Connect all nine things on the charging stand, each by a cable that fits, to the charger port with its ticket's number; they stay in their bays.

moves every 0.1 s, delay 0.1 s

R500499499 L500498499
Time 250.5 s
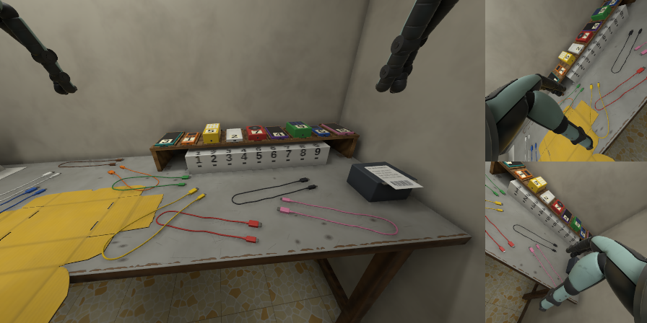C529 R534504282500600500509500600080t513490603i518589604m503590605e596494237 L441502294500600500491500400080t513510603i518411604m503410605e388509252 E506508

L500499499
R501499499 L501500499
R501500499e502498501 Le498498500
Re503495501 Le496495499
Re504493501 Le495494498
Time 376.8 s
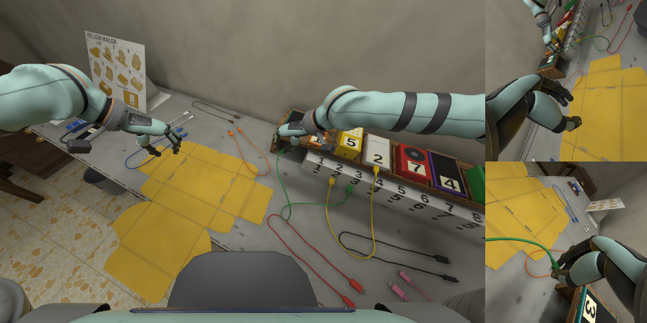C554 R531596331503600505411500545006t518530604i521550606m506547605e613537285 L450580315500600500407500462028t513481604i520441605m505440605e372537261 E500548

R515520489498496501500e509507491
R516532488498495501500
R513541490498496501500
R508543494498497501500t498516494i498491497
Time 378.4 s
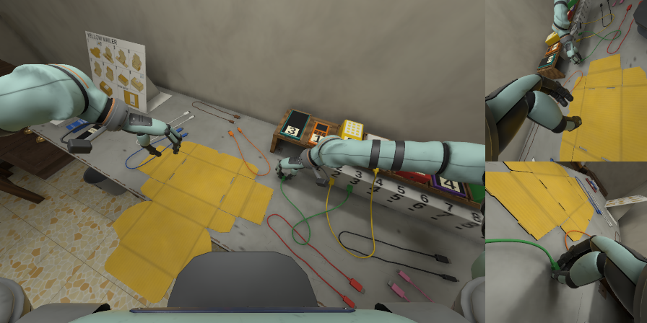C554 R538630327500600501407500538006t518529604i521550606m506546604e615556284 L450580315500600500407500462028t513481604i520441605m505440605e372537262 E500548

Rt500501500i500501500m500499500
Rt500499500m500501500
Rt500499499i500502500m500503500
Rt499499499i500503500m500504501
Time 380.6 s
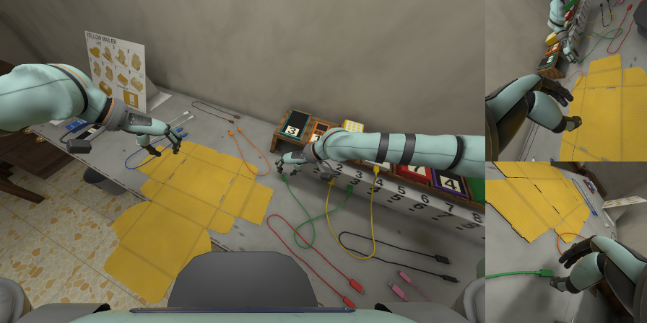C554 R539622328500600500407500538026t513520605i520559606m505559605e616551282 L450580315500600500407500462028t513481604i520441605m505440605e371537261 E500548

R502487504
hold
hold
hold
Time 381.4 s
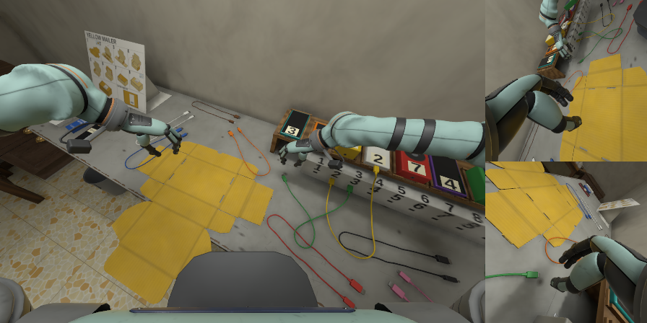C554 R539611329500600500407500538026t513519605i520559606m505559605e617546281 L450580315500600500407500462028t513481604i520441605m505440605e371537261 E500548

R499452486500498500500
R499450486500498500500
R499451486500498500500
R500458488499498500500
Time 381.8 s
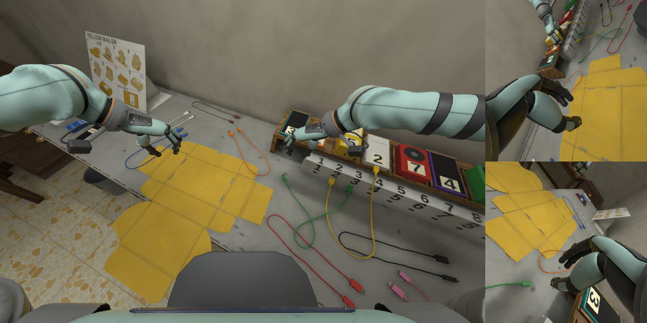C554 R539589323501600501406500534026t512519605i520559606m505559605e620533275 L450580315500600500407500462028t513481604i520441605m505440605e371537261 E500548

R500468490499498501500
R500481494
hold
hold
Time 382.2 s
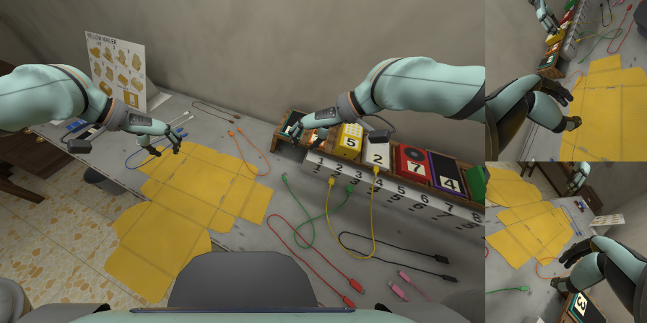C554 R539580321500600501406500533026t512519605i520559606m505559605e621530273 L450580315500600500407500462028t513481604i520441605m505440605e371537262 E500548

hold
hold
hold
B500498493
B501494479
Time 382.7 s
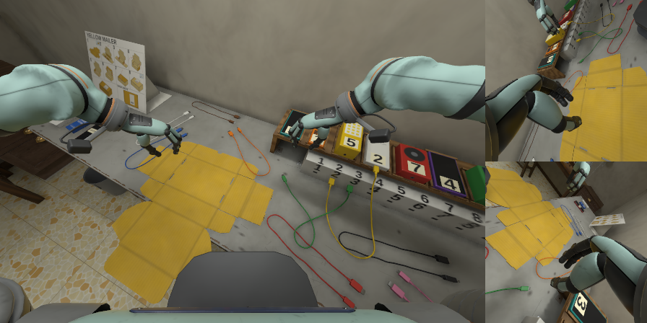C554 R539580321500600500406500533026t512519605i520559606m505559605e621530273 L450580315500600500407500462028t513481604i520441605m505440605e371537261 E500548

B501489465
R504499500500500500500 B501486452
B502483442
B502480435
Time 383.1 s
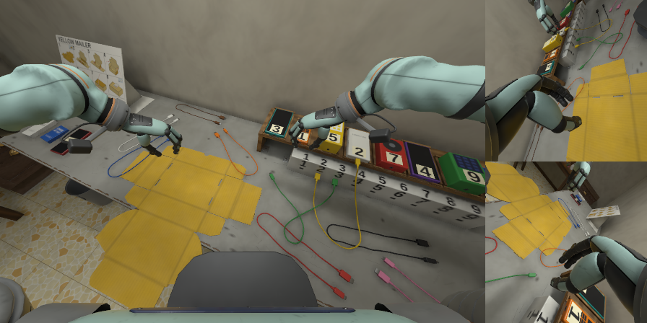C554 R540580321500600500406500533026t512519605i520559606m505559605e622529272 L450580315501600500407501462028t513481604i520441605m505440605e373537262 E500548

B502479431
B502479430
B501480433
B501482439
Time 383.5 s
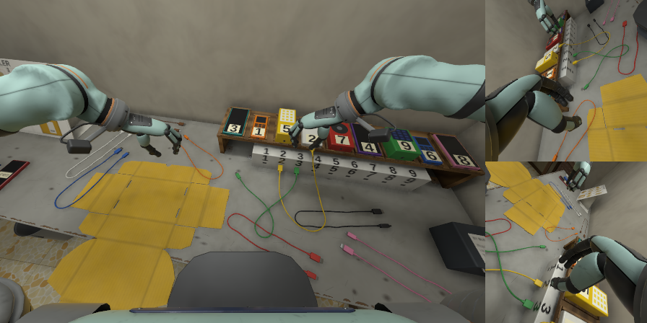C554 R539580321500600500406500533026t512519605i520559606m505559605e621529272 L450580315500600500407500462028t513481604i520441605m505440605e371537261 E500548

B501485447
B501488459
R497499499 B501492473
B501496488
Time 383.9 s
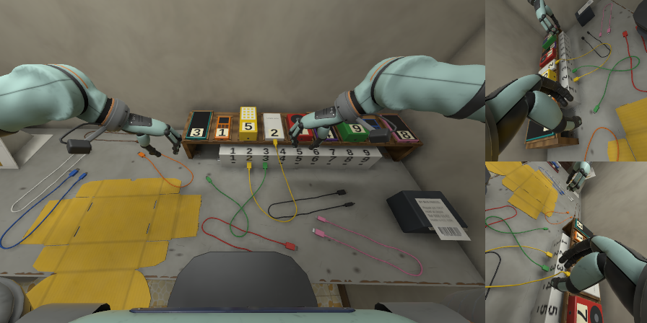C554 R539580321500600500406500533026t512519605i520559606m505559605e621529272 L450580315500600500407500462028t513481604i520441605m505440605e371537262 E500548

hold
hold
hold
hold
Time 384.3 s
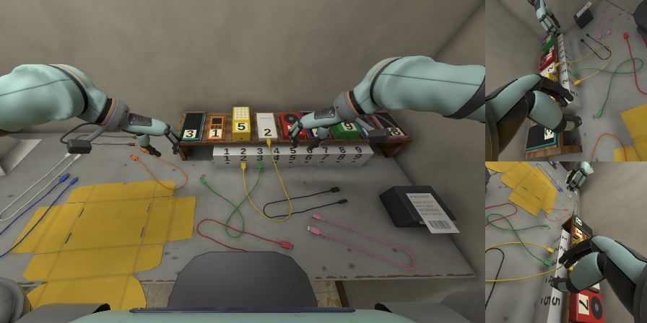C554 R539580321500600500406500533026t512519605i520559606m505559605e621529273 L450580315500600500407500462028t513481604i520441605m505440605e372537261 E500548

hold
L506510504500496500500i500501500m500501500
L511523509500492500500t500498500i500502500
L515533514500488500500t501492499i499505499m500504499
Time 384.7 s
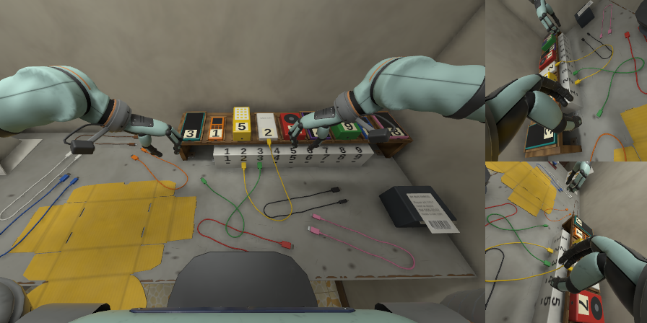C554 R539580321500600500406500533026t512519605i520559606m505559605e621530273 L451584317500600500409500458027t513481604i520441605m505441605e372540265 E500548

L518541516501486500500t500499500i500501500m500501500
L517546514501485500500i500499500m500499500
L514546511501486500500m500498501
L510539507501489500500
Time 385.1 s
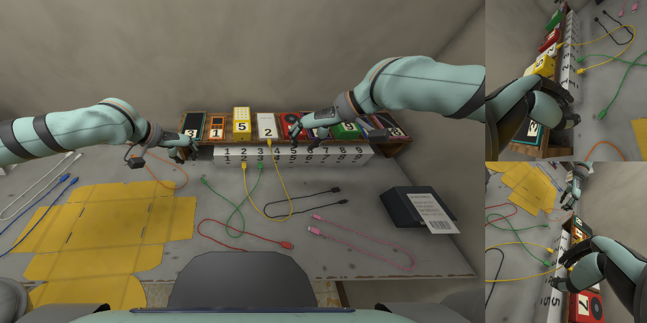C554 R539580321500600500406500533026t512519605i520559606m505559605e621529273 L458600322500600499418500442023t513478604i520443605m505442605e376549272 E500548

L506531503501492500500i500499500
L502517500
L500504499501499500500
hold
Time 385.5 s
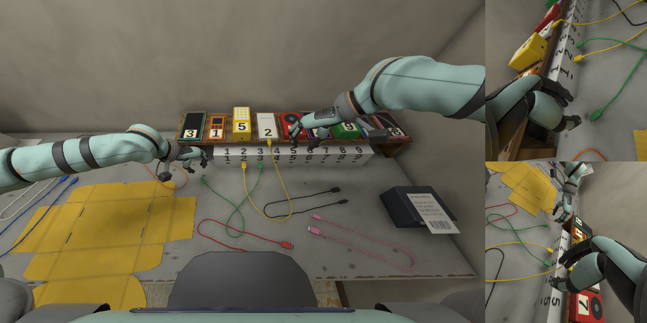C554 R539580321500600500406500533026t512519605i520559606m505559605e621529273 L461614325500600500426500433026t513479604i520442605m505441605e379559275 E500548

hold
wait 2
L501499500
hold
hold
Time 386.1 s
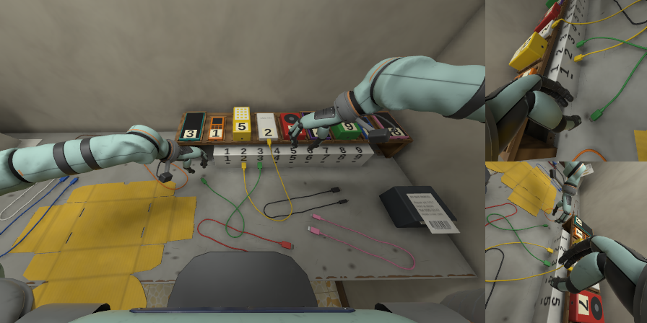C554 R539580321500600500406500533026t512519605i520559606m505559605e621529273 L461614325500600500426500433026t513480604i520441605m505441605e379559275 E500548

hold
L501505497
L503513495
L504519494500499500500
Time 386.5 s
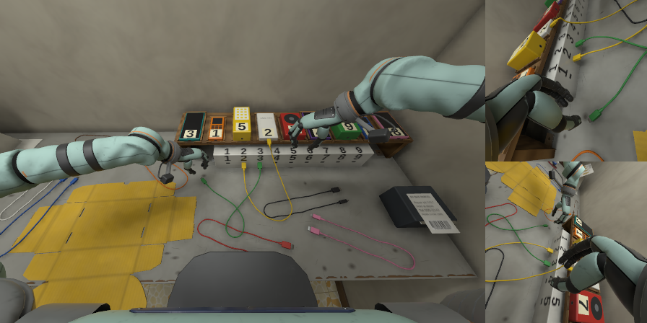C554 R539580321500600500406500533026t512519605i520559606m505559605e621529273 L461617325500600500426500433026t513480604i520441605m505441605e379560275 E500548

L504522494
L503520495
L502517496
L502513497
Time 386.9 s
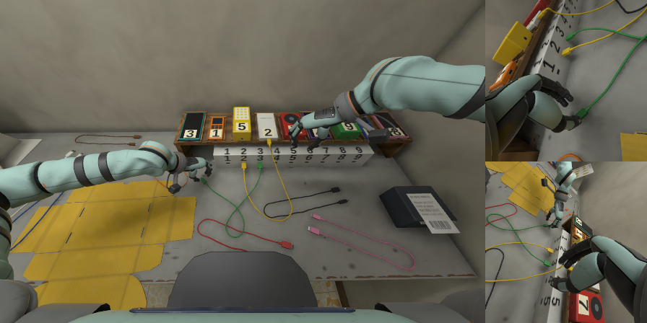C554 R539580321500600500406500533026t512519605i520559606m505559605e621529273 L463626323500600500426500432026t513480604i520441605m505441605e381567275 E500548

L501510498
L500508499
L500505499
L500502499
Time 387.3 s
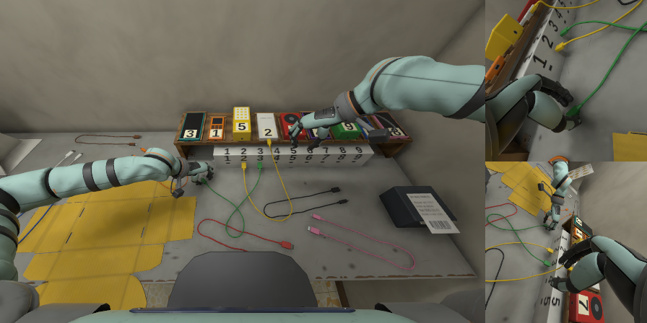C554 R539580321500600500406500533026t512519605i520559606m505559605e621529273 L463631322500600500426500432026t513480604i520441605m505441605e381571275 E500548

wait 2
Lt500498500i500503500m500503500
Lt500496500i500505500m500505500
Li500505500m500505500
Lt500496500i500505500m500505500
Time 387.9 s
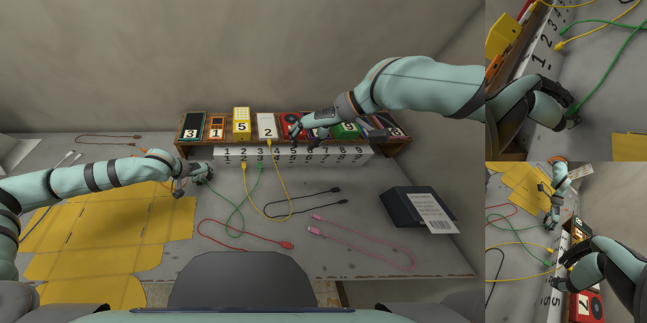C554 R539580321500600500406500533026t512519605i520559606m505559605e621529273 L463631322500600500426500432020t513477604i520445605m505444605e382571275 E500548

Li500505500m500505500
Lt500497500i500505500m500505500
Lt500497500i500506500m500505500
Lt500497500i500506500m500505500
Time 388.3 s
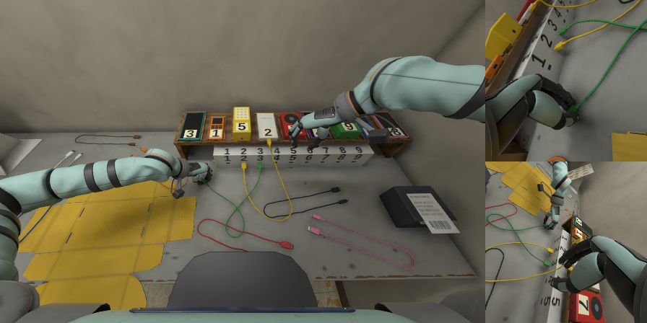C554 R539580321500600500406500533026t512519605i520559606m505559605e621529273 L463631322500600500426500432012t513474604i520450606m505450606e382571275 E500548

Lt500498499i500502499m500501499
Lt501492498i499503498m500503498
Lt501485495i498506497m499506496
Lt501484494i498507497
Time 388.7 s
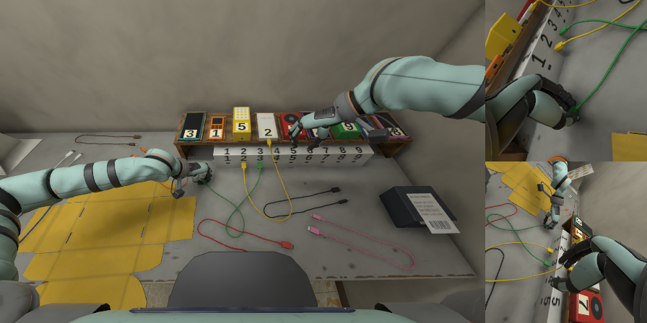C554 R539580321500600500406500533026t512519605i520559606m505559605e621529273 L463631322500600500426500432009t513474604i520452605m506452605e382571275 E500548

Lt501484495i498508497m499507497
hold
hold
hold
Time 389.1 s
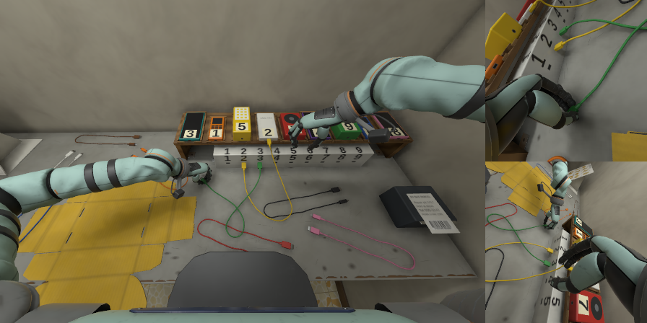C554 R539580321500600500406500533026t512519605i520559606m505559605e621529273 L463632322500600500426500432008t513472604i520452605m505452605e382571275 E500548

L501478498
L502457497
L504451494
L506455492
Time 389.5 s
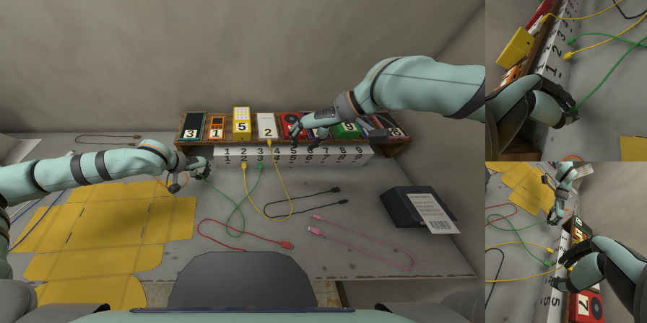C554 R539580321500600500406500533026t512519605i520559606m505559605e621529273 L464620322500600500426500432008t513472604i520452605m505452605e381566275 E500548

L504472494
L501490498
hold
L500499499
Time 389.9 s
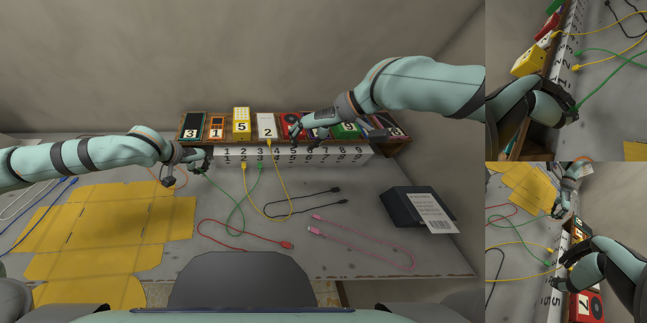C554 R539580321500600500406500533026t512519605i520559606m505559605e621529273 L465610320500600500426500432008t513472604i520452605m505452605e380558277 E500548

L500498499
L497492500500504500500
L494485502500509500500
L491480503500514500500
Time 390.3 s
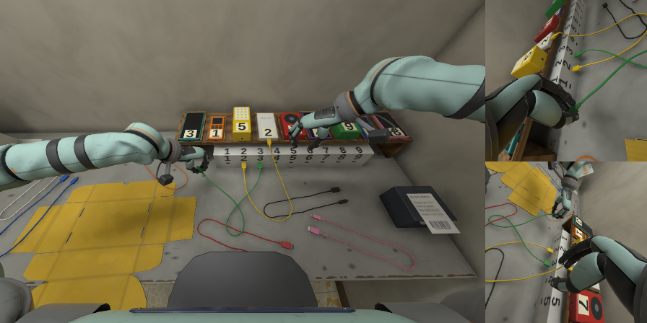C554 R539580321500600500406500533026t512519605i520559606m505559605e621529273 L464608320500600500423500436008t513472604i520452605m505452605e379557276 E500548

L488476504500517500500
L488474505500517500500
L489475505500518500500
L489478504500518500500
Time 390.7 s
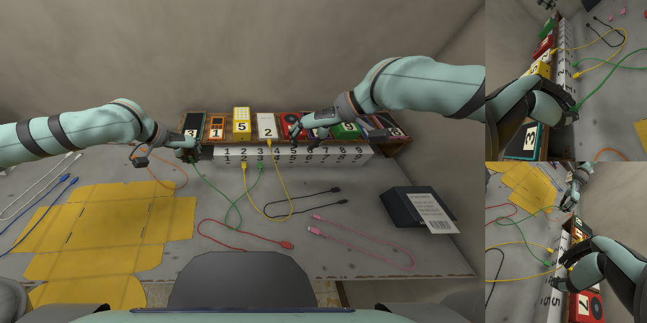C554 R539580321500600500406500533026t512519605i520559606m505559605e621529273 L459598323500600500410500457008t513472604i520452605m505452605e377549274 E500548

L490481503500518500500
L491488503500518500500
L493495502499517500500
L495499501500515500500
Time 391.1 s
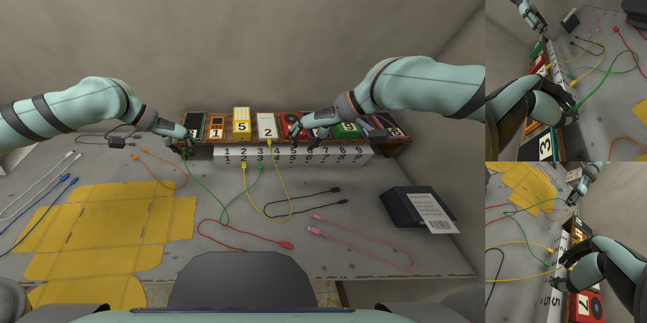C554 R539580321500600500406500533026t512519605i520559606m505559605e621529273 L455592325500600500401501483008t513472604i520452605m505452605e377547274 E500548

L497501501500511500500
L498501500500506501500
hold
L501499498500500500500
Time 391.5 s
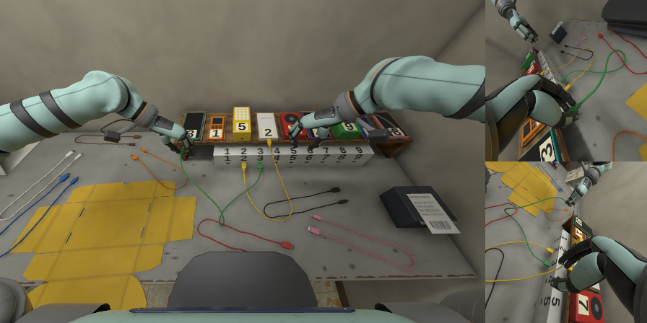C554 R539580321500600500406500533026t512519605i520559606m505559605e621529273 L454592325500600500400500498008t513472604i520452605m505452605e379549276 E500548

hold
L500499500
L499502505500501500500
L498507511500503500500
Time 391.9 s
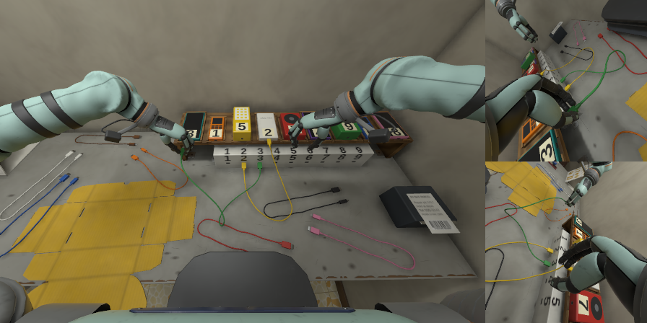C554 R539580321500600500406500533026t512519605i520559606m505559605e621529273 L454593326500600500400500498008t513472604i520452605m505452605e379550276 E500548

L497511517500505500500
L497514521500507500500
L497513520501506500500
L498511517501504501500
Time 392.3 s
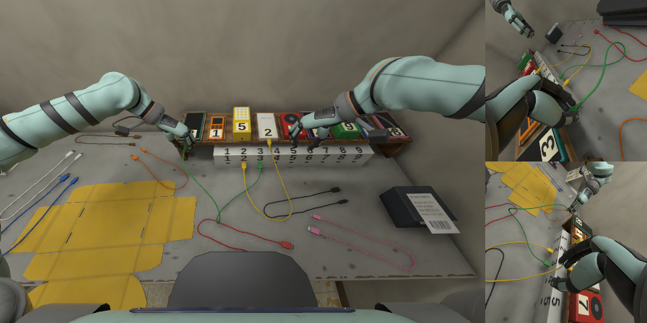C554 R539580321500600500406500533026t512519605i520559606m505559605e621529273 L453599334501600499400501507008t513472604i520452605m505452605e383554281 E500548

L499508513
L499504509501501500500
L499502505
L500502503
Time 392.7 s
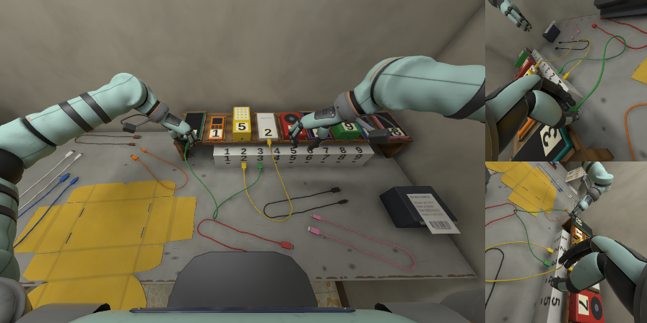C554 R539580321500600500406500533026t512519605i520559606m505559605e621529272 L452602340501600500400501510008t513472604i520452605m505452605e387557285 E500548

L500501502
hold
hold
Lt500485494m500507497
hold
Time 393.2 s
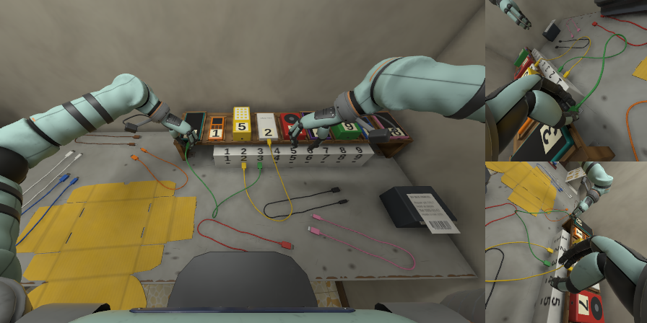C554 R539580321500600500406500533026t512519605i520559606m505559605e621529272 L452603341500600500400500510008t513472604i520452605m505452605e388558286 E500548

L500498499
hold
L500498500
L500498503
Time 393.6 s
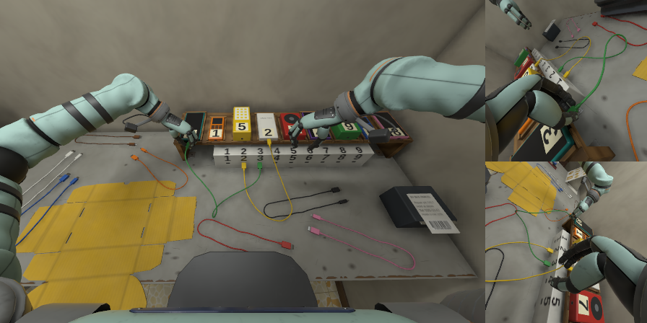C554 R539580321500600500406500533026t512519605i520559606m505559605e621529273 L452603341500600500400500510008t512472604i519452605m505451605e388558286 E500548

L500498503
L499498501
L498499501
hold
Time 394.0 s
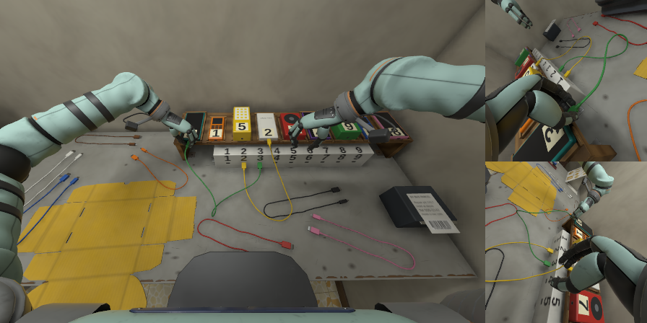C554 R539580321500600500406500533026t512519605i520559606m505559605e621529273 L452603342500600500400500510008t512472604i520452605m505451605e388558287 E500548

L499499501
hold
hold
L499499502t502483494i499509497m499510495
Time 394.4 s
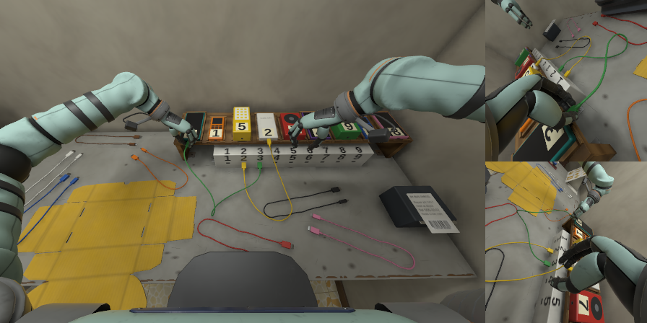C554 R539580321500600500406500533026t512519605i520559606m505559605e621530273 L451603342501600500400500510008t512472603i520452605m505451606e389558287 E500548

L500499503500501500500t502478491i498512495m499513493
L500500504t502478491
L499500505
Li497513495
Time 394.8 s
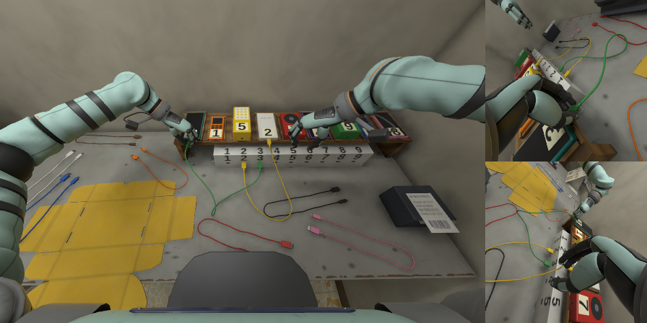C554 R539580321500600501406500533026t512519605i520559606m505559605e621530274 L452603343501600500401501511007t514471604i520451605m504451605e389558288 E500548

hold
hold
hold
L499499503500495500500
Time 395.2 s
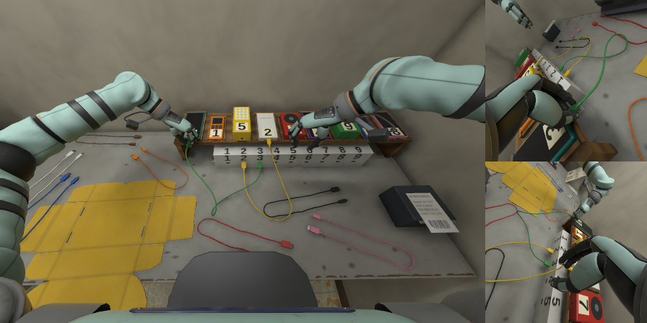C554 R539580321500600500406500533026t512519605i520559606m505559605e620530274 L452603344501600500401501511007t514471604i520451606m504451605e390559289 E500548

L499499504500491500500t501472486i496518492m500516492
L499499505501491500500t501470485m500517491
L499499506501493500500t501470484i496519491
L498500507m500517490
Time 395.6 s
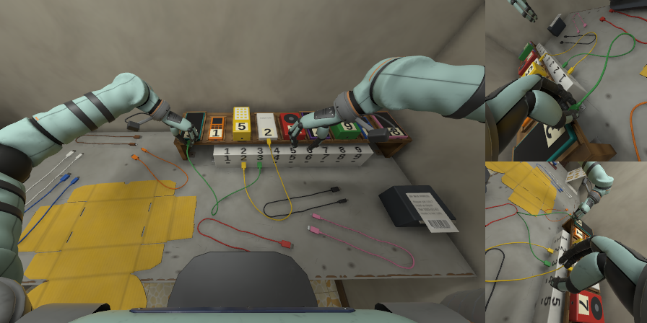C554 R539580321500600501406500533026t512519605i520559606m505559605e620530274 L452603344501600500400501502007t515471604i521451606m504451605e388558288 E500548

L497500506
L495499505t502470483
L495500505
L497500505
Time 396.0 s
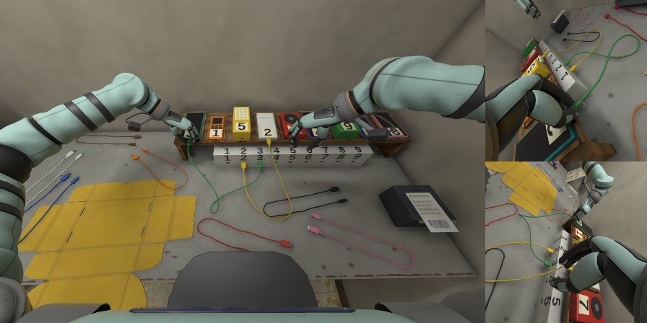C554 R539580321500600501406500533026t512519605i520559606m505559605e620530274 L451603345501600500400501499006t516469603i518450606m505451605e388558288 E500548

L500500505
hold
hold
hold
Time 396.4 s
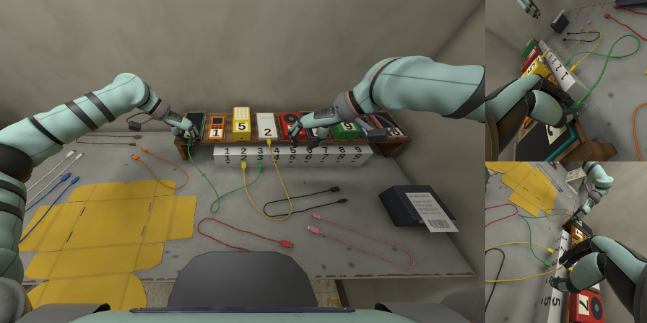C554 R539580321500600501406500533026t512519605i520559606m505559605e621530274 L452603346501600500400501499006t516470603i518450606m505451605e389559288 E500548

hold
L499499502
L499499500
L499499499
L499499498
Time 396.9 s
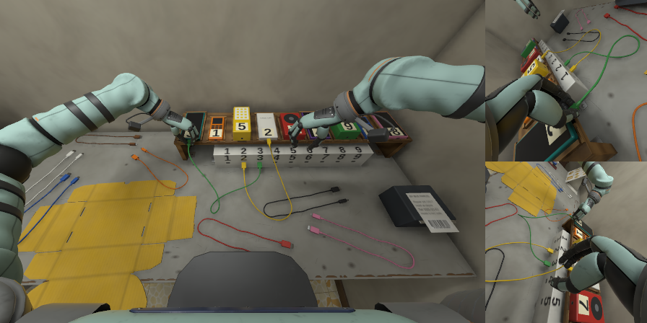C554 R539580321500600500406500533026t512519605i520559606m505559605e621530274 L452603345501600500400501499006t516470603i518450606m505451605e388558287 E500548

hold
hold
Lt502477489i499515494m500513493
Lt501492497i500505498m500505498
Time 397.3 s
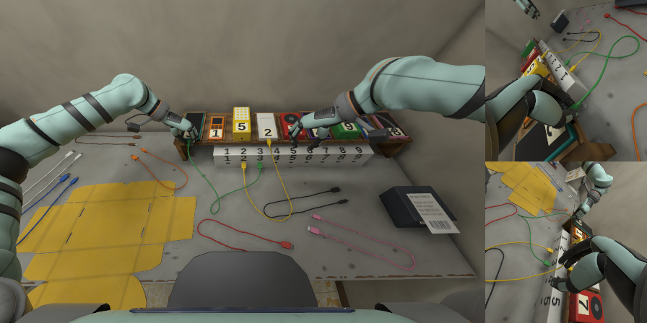C554 R539580321500600500406500533026t512519605i520559606m505559605e621529273 L452603344501600500400501499006t515470603i518450606m505451605e388558286 E500548

Lt500501500i500499500m499500500
Lt500501500m499499500
Lt500501500i499498500m499498500
Lt500501500i499498500m500497500
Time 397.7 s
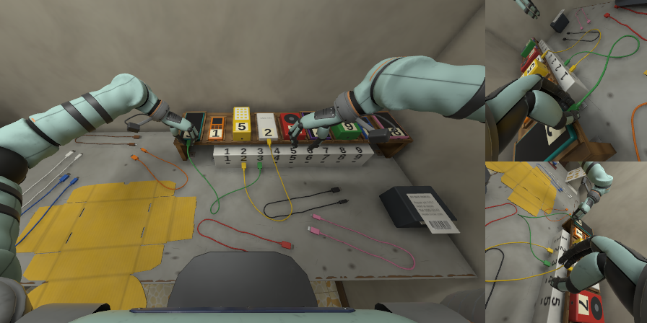C554 R539580321500600500406500533026t512519605i520559606m505559605e621529273 L452603344501600500400501499010t515473604i518449606m505450605e388558286 E500548

Lt499505500i500494500m500493500
Lt498510501i501492500m500489500
Lt498508500i502494499m501487500
Lt498504500m501487501
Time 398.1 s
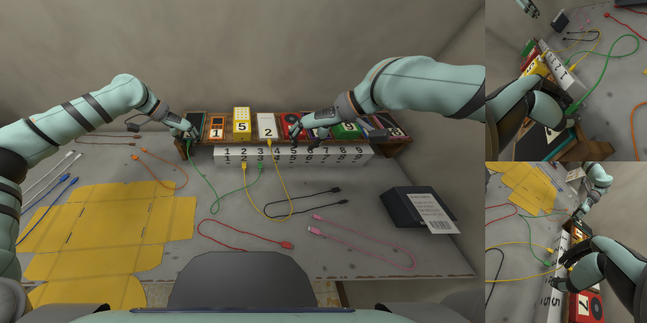C554 R539580321500600500406500533026t512519605i520559606m505559605e621529273 L452603344501600500400501498021t514479604i518442606m505447603e388558286 E500548

L503497499500500500500t499501500m501487502
Lm501486503
L504497498i501500500m501486503
Lm501485503
Lm501484504
Lm501483504
Lm501482504
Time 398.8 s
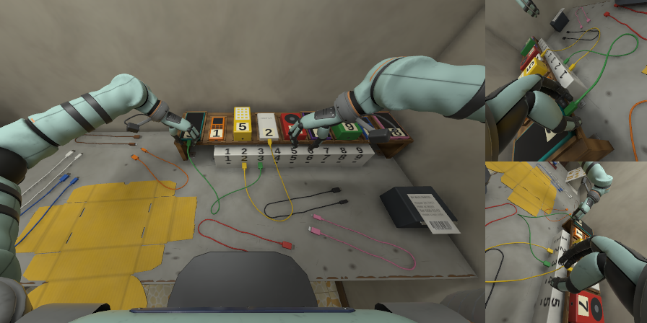C554 R539580321500600500406500533026t512519605i520559606m505559605e621529272 L451603344500600500400500498026t513481604i520441605m505445603e388558285 E500548

Lm501481504
L505495497m501481504
L505483492500500500500m501480504e497489499
L503473486500500501500m501483503
L500467485500500501500m500506499
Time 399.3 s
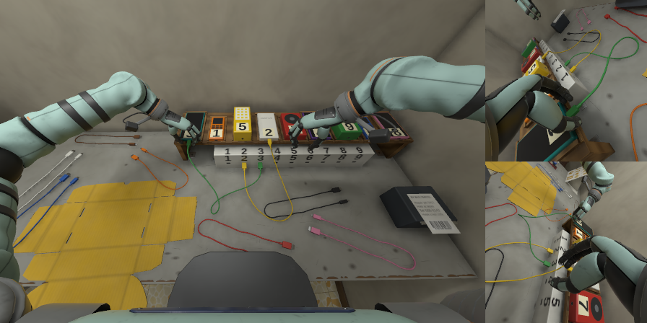C554 R539580321500600500406500533026t512519605i520559606m505559605e621529272 L452600342500600500400500498034t513481604i520441605m506429607e387555285 E500548

L498465486m499514498
L499464491499501500500m499514498
L500465496
L501478498
